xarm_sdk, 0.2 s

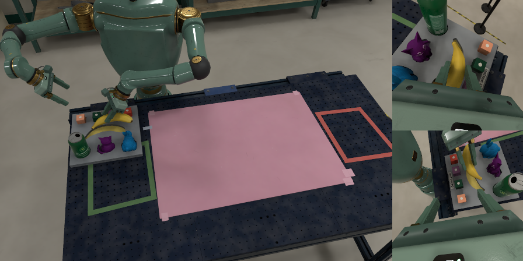R 446 -244 185, -17 59 -79, 96 27 0, 90. L 464 -88 80, 33 -56 -76, -86 -52 1, 35. Base. Camera 1405 399 1170, -63 -6 -77, -9 100 -1
right.set_servo_cartesian([446.1, -243.6, 185.4, -179.9, -37.9, 105.9])
right.set_gripper_position(696)
left.set_servo_cartesian([463.6, -88.1, 80.5, 179.4, -40.3, -58.5])
left.set_gripper_position(271)
base.move(0.0, 0.0, 0.0)

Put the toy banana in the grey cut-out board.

right.set_servo_cartesian([446.0, -243.2, 185.6, -180.0, -37.9, 105.9])
left.set_servo_cartesian([463.1, -91.1, 78.6, 179.7, -40.1, -58.4])
left.set_gripper_position(165)
base.move(0.1, -0.2, 0.0)
